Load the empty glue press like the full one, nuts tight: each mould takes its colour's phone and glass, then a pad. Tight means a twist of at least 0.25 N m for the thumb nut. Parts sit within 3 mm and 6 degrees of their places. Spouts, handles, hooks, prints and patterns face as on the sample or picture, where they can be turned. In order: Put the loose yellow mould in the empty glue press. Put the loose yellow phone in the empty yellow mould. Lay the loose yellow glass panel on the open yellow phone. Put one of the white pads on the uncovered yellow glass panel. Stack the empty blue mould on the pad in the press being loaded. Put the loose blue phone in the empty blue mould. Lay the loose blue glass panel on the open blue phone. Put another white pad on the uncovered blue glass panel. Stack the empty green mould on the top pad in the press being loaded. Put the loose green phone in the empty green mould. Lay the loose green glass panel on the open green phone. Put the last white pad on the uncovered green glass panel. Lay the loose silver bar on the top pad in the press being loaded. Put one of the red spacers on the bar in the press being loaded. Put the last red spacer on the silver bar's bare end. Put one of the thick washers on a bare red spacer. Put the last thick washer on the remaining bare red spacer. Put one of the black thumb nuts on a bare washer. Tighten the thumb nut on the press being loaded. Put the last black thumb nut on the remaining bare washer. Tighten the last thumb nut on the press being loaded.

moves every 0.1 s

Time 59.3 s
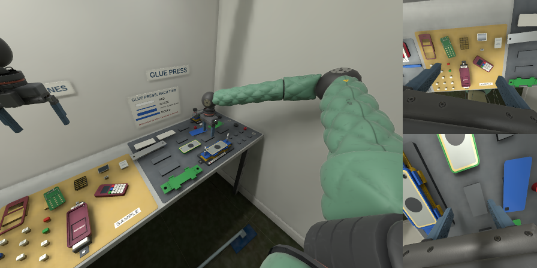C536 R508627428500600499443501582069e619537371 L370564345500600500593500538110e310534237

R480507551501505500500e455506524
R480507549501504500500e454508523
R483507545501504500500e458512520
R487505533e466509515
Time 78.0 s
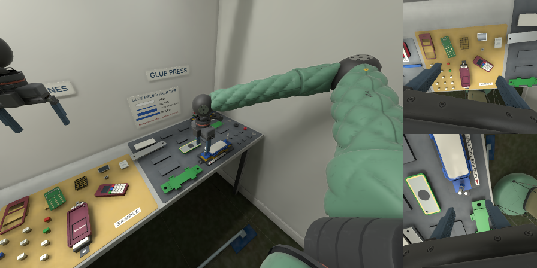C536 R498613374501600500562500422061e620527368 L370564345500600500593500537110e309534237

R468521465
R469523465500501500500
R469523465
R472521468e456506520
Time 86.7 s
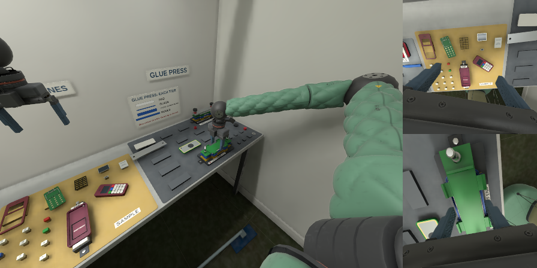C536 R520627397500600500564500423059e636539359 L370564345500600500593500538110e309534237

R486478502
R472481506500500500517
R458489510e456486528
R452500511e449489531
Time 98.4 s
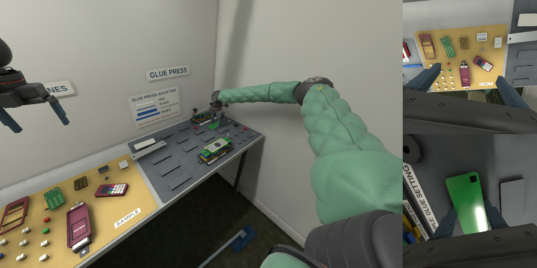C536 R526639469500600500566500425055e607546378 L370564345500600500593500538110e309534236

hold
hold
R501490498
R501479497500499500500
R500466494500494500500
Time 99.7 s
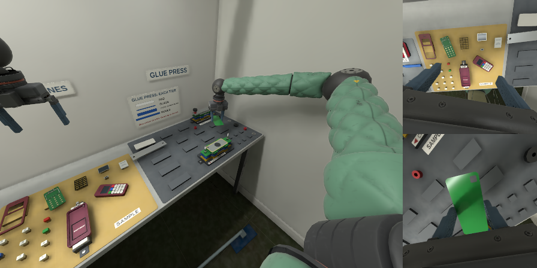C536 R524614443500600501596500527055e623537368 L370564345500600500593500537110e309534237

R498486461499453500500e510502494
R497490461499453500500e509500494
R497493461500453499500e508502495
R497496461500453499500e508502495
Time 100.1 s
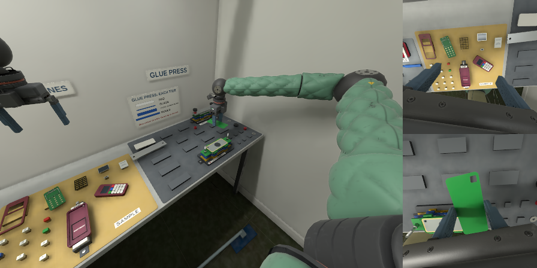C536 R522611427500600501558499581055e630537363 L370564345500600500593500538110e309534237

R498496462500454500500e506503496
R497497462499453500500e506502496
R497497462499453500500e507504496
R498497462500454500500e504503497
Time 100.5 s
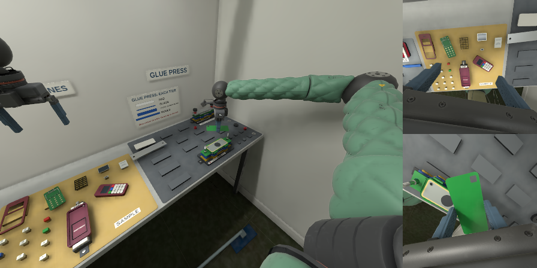C536 R521610412500600500494500600055e635538360 L370563345500600500593500538110e309534237

R498498461500454500500e504503497
R497500464500457500500e504504498
R498503469499462500500e501505500
R499507479499475500500
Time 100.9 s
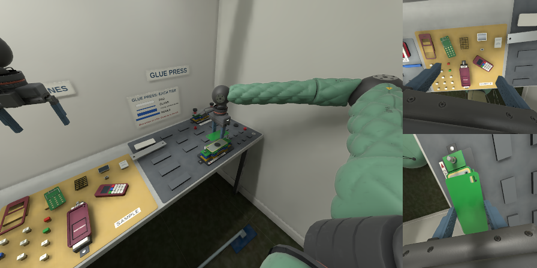C536 R520611398500600500440500580055e639540357 L370564345500600500593500538110e309534237

R499510490500489500500
R500508497500497500500
hold
hold
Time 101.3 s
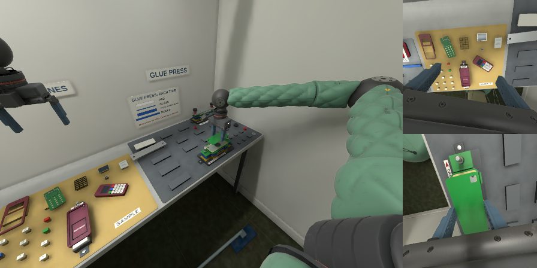C536 R520614397500600500436500577055e639541357 L370564345500600500593500537110e309534237

hold
R500504499
R500512499
R500518499
R500519499
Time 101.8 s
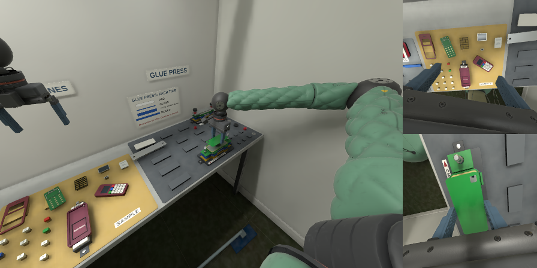C536 R520619397500600500436500577055e639543358 L370564345500600500593500538110e309534237

R500517499
R500512499
R500506499e494501505
R500504499e494500505
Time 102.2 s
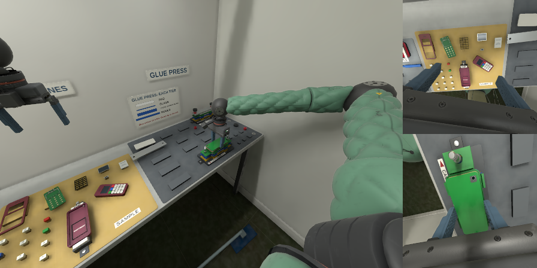C536 R520625397500600500436500577055e638545358 L370564345500600500593500538110e309534237

R500502499e493499505
R500502499500500500513
hold
hold
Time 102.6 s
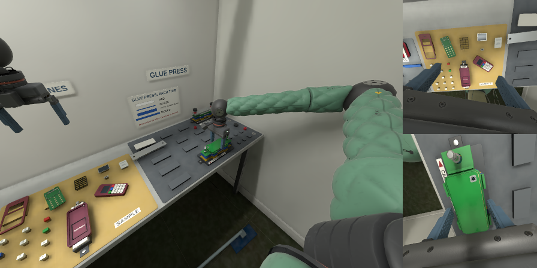C536 R520626397500600500436500577068e638544359 L370563345500600500593500538110e309534237

hold
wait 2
R497491499
R491485500
R474487503500501500500
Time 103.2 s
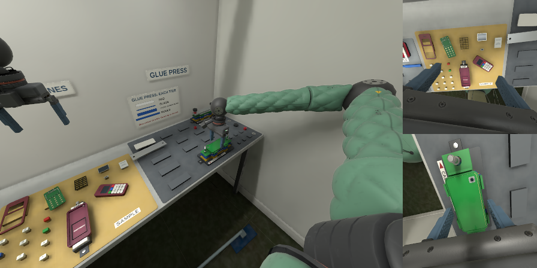C536 R518623397500600500436500577068e637543359 L370563345500600500593500538110e309534237

R458494505500501500494
R446500506e446491535
R443501507500501500500e442491534
R442502507e440494532
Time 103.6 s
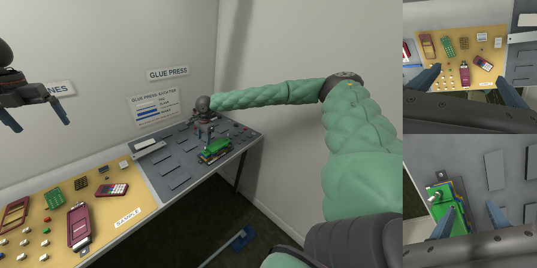C536 R498623400500600499437501578062e618540371 L370564345500600500593500538110e309534237

R444502506e442499528
R443502506501501500500e440500526
R444503507e440503523
R444504507e440504520
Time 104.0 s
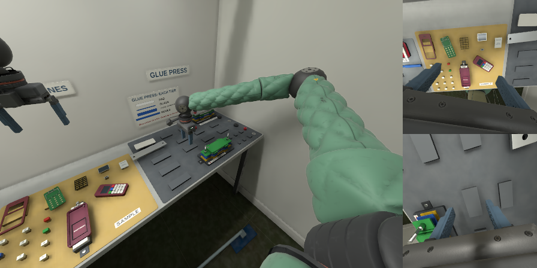C536 R475625403501600500439501579062e596538382 L370564345500600500593500538110e310534237

R443504507500501501500e440504517
R445504507
R445504508
R444504508501501501500e437511510
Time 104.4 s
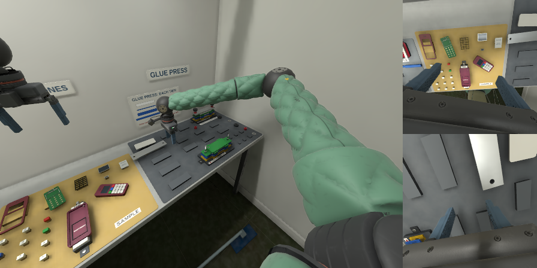C536 R451627407501600499439501580062e572540387 L370564345500600500593500538110e310534237

R445503507e439510507
R444503507e437509504
R444504507500501500500
R449504507
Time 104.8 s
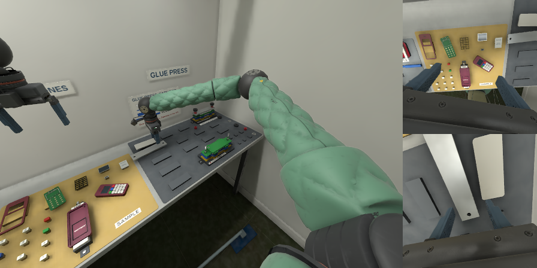C536 R428629410500600500441501580062e549542389 L370564345500600500593500538110e310534237

R452503506
R468501505501501501500e460511497
R481500503e472507497
R492499501
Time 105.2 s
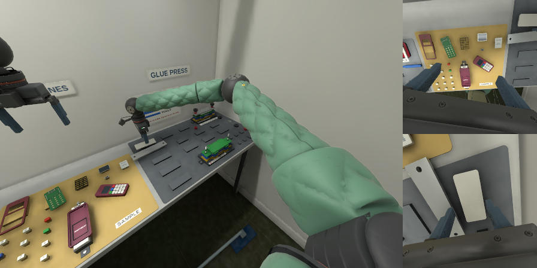C536 R413631412501600500441501581062e535545388 L371564345500600500593500538110e311534237

hold
hold
hold
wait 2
R502498500
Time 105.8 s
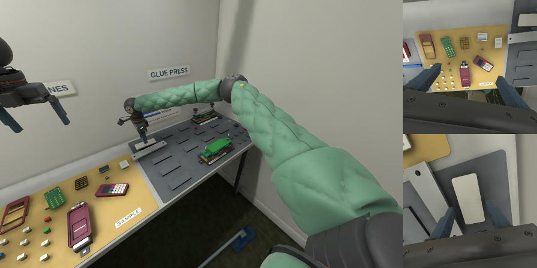C536 R412631413500600500441500581062e533545388 L371564345500600500593500538110e311534237

R503498500
hold
hold
hold
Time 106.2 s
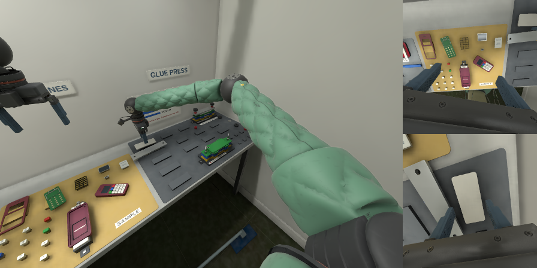C536 R412631413500600500441500581062e534545388 L371564345500600500593500537110e310534237

R501504500
R501509500
R501513499
R501513499
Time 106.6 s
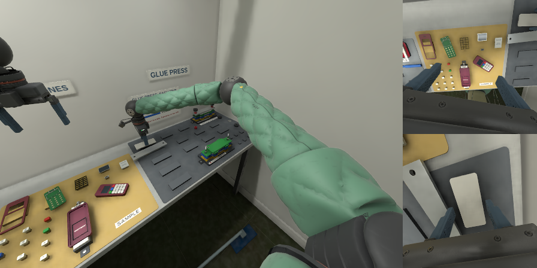C536 R412635413500600500441500581062e533547388 L371564345500600500593500538110e311534237

R501511500
R501507500
R502504499
R502503499
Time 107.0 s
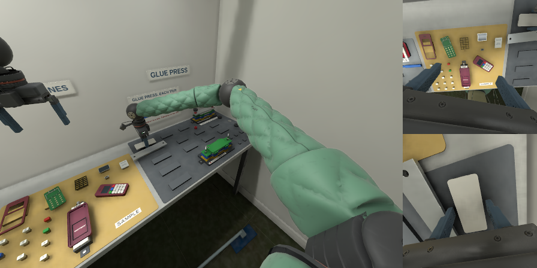C536 R412638413500600500441500581062e533550388 L371564345500600500593500538110e311534237

hold
R501501500
R501500500500500500487
R501499499
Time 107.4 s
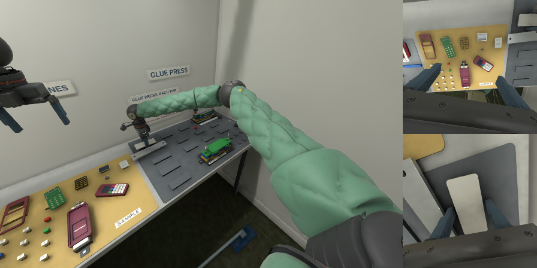C536 R412639413500600500441500581060e533551388 L371564345500600500593500538110e311534237

hold
hold
hold
hold
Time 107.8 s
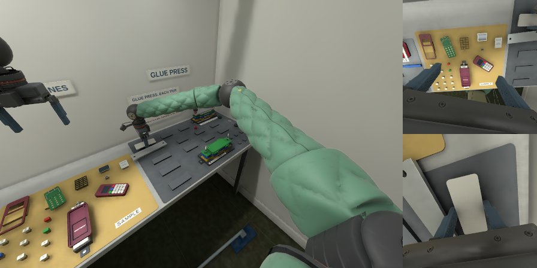C536 R412639413500600500441500581051e533551388 L371564345500600500593500538110e311534237

R501490500e493497498
R503481499
R513471498
R527468496
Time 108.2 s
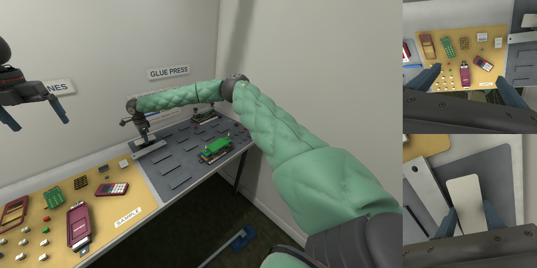C536 R416630412500600500441500581051e536545388 L371563345500600500593500538110e311533237

R542474494500499500500
R551483492e544490502
R555489492e547493501
R556489492500499500500e548494499
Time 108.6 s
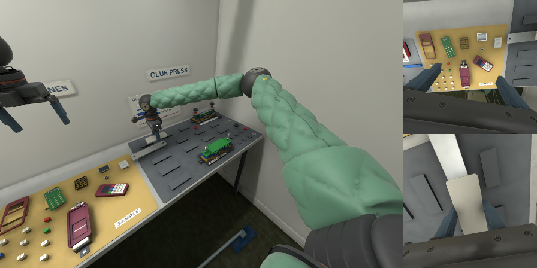C536 R435625409500600500441500580051e555540389 L370564345500600500593500537110e310534237

R555491492e548498497
R556490492499499500500e549498495
R555490491499499500500e548498493
R555490492
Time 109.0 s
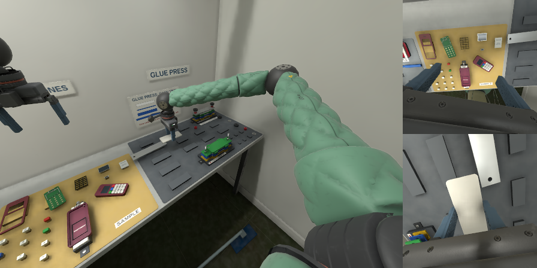C536 R458621406499600500439499579051e577537386 L370564345500600500593500538110e310534237

R556491492500499499500
R555490492
R556490492500499500500e547501485
R556490492e548500482
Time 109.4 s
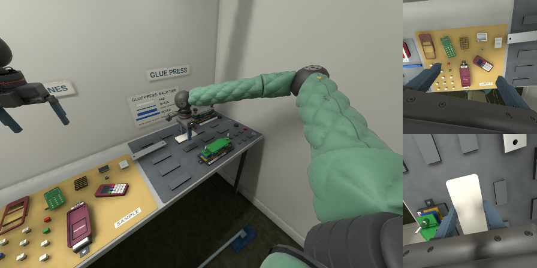C536 R480618403499600501438499579051e600537380 L370564345500600500593500538110e310534237

R556490491499499500500e548502480
R556490491e548505478
R556490492500499499500e545506477
R554492492500499499500e542507476
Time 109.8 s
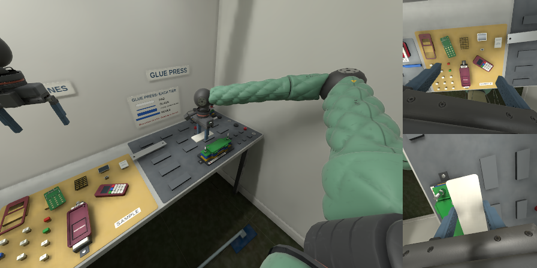C536 R503614400500600500437500578051e621537369 L370564345500600500593500538110e309534237

R551495492500499500500e539507475
R545498493
R533499495
R520500496
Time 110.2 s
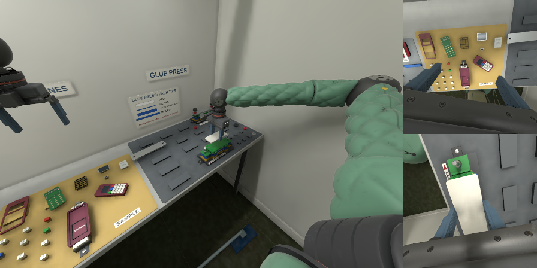C536 R519614397499600500437499578051e637541358 L370563345500600500593500537110e309534237

R509500498
hold
hold
hold
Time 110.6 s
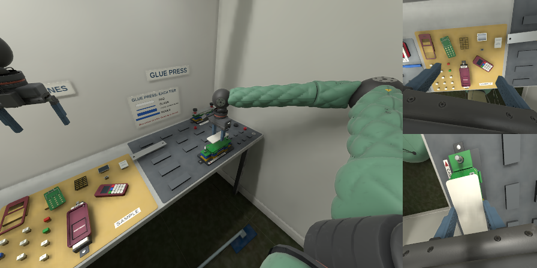C536 R520614397500600500437500577051e640541357 L370564345500600500593500537110e309534237

hold
hold
R499498499
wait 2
R500499498500499500500
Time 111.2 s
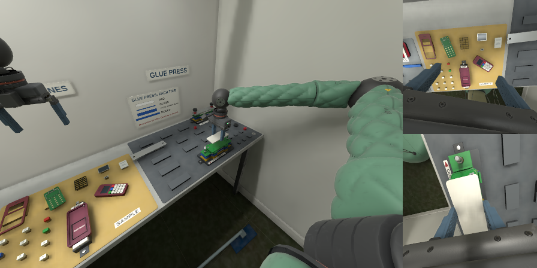C536 R520614397500600500437500578051e639541357 L370564345500600500593500538110e309534237

hold
hold
R500505499
R500512499
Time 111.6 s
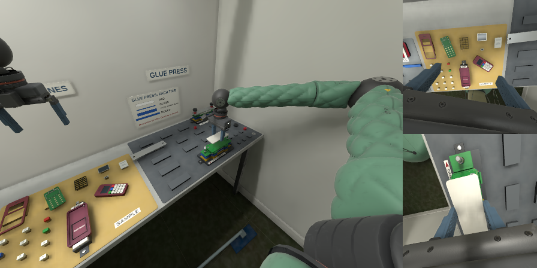C536 R520615397500600500436500577051e639542357 L370564345500600500593500537110e309534237

R500518499
R500519499
R500517499
R500512499
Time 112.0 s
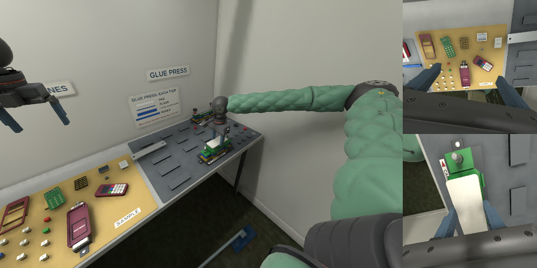C536 R520623397500600500436500577051e639545358 L370564345500600500593500538110e309534237

R500507499
R500504499e493498505
R500502499e493498505
R500501499500500500513
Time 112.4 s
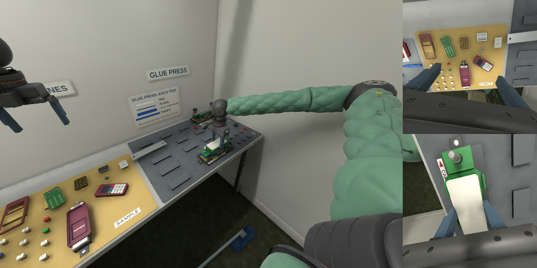C536 R520626397500600500436500577051e638544359 L370563345500600500593500538110e309534237

hold
hold
R500498499
hold
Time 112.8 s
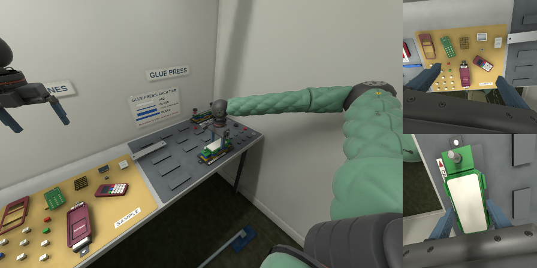C536 R520626397500600500436500577064e638545359 L370564345500600500593500538110e309534237

hold
hold
R500490499
R496481499
R481477500
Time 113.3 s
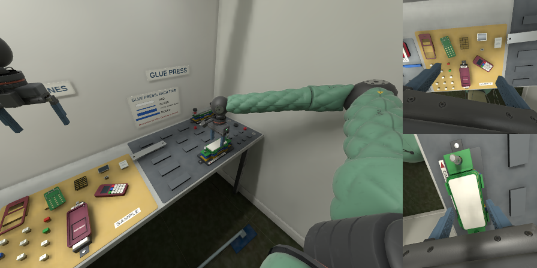C536 R519622397500600500436500577064e638544358 L370563345500600500593500538110e309534237

R464481500500500500497e466487524
R450489502e451486532
R444497502500499500500e445490534
R442503501e442495533
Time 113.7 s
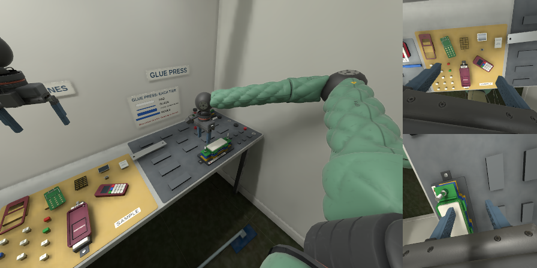C536 R498619398500600500436500576061e622539369 L370564345500600500593500538110e310534237

R443504501e442497530
R445506501e441500527
R444507501501499500500e441502525
R444507502e440503522
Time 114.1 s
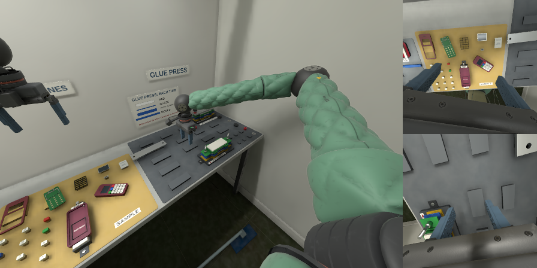C536 R475622399501600500435500576061e600537380 L370563345500600500593500538110e310534237

R443508502500499501500e438507520
R445508502e442507516
R444508502500499501500
R444508502
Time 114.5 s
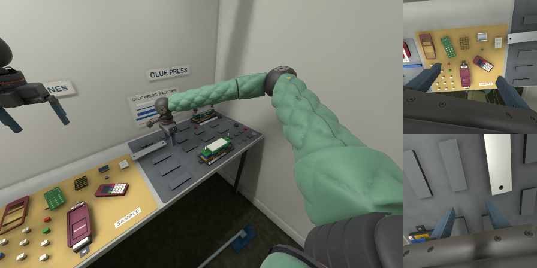C536 R451626400500600499434501575061e577538387 L370564345500600500593500538110e310534237

R445507502e438512509
R448506502501499500500e441510506
R454506501e448509503
R467504501e462509501
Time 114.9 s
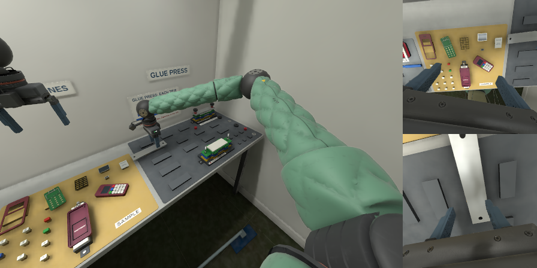C536 R431629401501600500433501574061e554541389 L370564345500600500593500538110e310534237

R480502501
R491499500500500501500
hold
hold
